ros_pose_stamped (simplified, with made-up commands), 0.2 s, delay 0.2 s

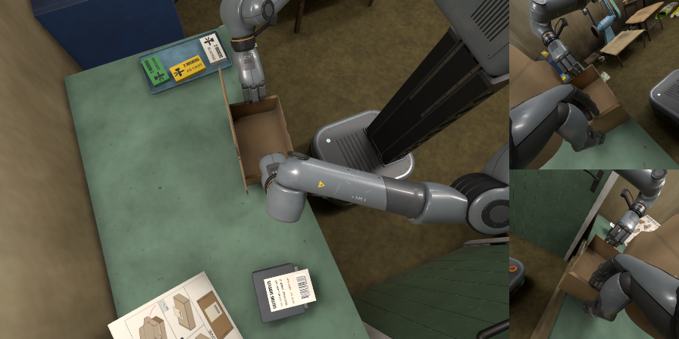R 528 -151 896, -3 3 -100, 18 98 2, 29, tips 17 23 123, 26 69 125, 6 69 124, -15 70 121. L 568 114 896, -5 1 -100, 12 99 0, 29, tips 17 -24 123, 26 -70 124, 6 -70 124, -15 -70 121. Base. Camera 698 296 1657, -10 -28 -96, -93 36 -1
right_pose: {position: {x: 0.5283, y: -0.1509, z: 0.8962}, orientation: {x: -0.092, y: -0.996, z: -0.013, w: 0.018}}
right_gripper: {position: 0.0291}
right_thumb: {thumb_x: 0.0167, thumb_y: 0.0233, thumb_z: 0.1233}
right_index: {index_x: 0.0255, index_y: 0.0691, index_z: 0.1252}
right_middle: {middle_x: 0.0056, middle_y: 0.0688, middle_z: 0.1243}
right_ring: {ring_x: -0.0146, ring_y: 0.0697, ring_z: 0.1212}
left_pose: {position: {x: 0.5681, y: 0.1138, z: 0.8964}, orientation: {x: -0.060, y: -0.998, z: -0.001, w: 0.027}}
left_gripper: {position: 0.0294}
left_thumb: {thumb_x: 0.0170, thumb_y: -0.0239, thumb_z: 0.1231}
left_index: {index_x: 0.0256, index_y: -0.0695, index_z: 0.1243}
left_middle: {middle_x: 0.0056, middle_y: -0.0701, middle_z: 0.1240}
left_ring: {ring_x: -0.0147, ring_y: -0.0704, ring_z: 0.1210}
base: {forward: 0.0000, left: 0.0000, turn_left: 0.000}

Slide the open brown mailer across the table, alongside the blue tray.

right_pose: {position: {x: 0.5301, y: -0.1523, z: 0.8817}, orientation: {x: -0.095, y: -0.995, z: -0.002, w: 0.024}}
right_gripper: {position: 0.0373}
right_thumb: {thumb_x: 0.0168, thumb_y: 0.0233, thumb_z: 0.1233}
right_index: {index_x: 0.0266, index_y: 0.0757, index_z: 0.1254}
right_middle: {middle_x: 0.0056, middle_y: 0.0784, middle_z: 0.1276}
right_ring: {ring_x: -0.0144, ring_y: 0.0697, ring_z: 0.1213}
left_pose: {position: {x: 0.5708, y: 0.1144, z: 0.8819}, orientation: {x: -0.060, y: -0.998, z: -0.003, w: 0.030}}
left_gripper: {position: 0.0295}
left_thumb: {thumb_x: 0.0170, thumb_y: -0.0240, thumb_z: 0.1234}
left_index: {index_x: 0.0255, index_y: -0.0693, index_z: 0.1244}
left_middle: {middle_x: 0.0056, middle_y: -0.0696, middle_z: 0.1244}
left_ring: {ring_x: -0.0151, ring_y: -0.0703, ring_z: 0.1211}
